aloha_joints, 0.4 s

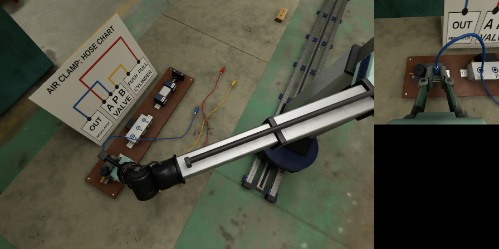R joints 40 83 260 247 -40 -58 64, 779 -785 89, -1 -71 -70, -100 0 1, 15. Torso joints 689. Base. Camera 773 -520 793, -34 -14 -93, -49 87 4
[0.706, 1.455, 0.260, 0.247, -0.705, -1.008, 1.116, 0.15, 0.689, 0.000, 0.000, 0.000]

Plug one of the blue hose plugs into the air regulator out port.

[0.710, 1.438, 0.264, 0.251, -0.688, -1.003, 1.112, 0.01, 0.688, 0.000, 0.000, 0.000]
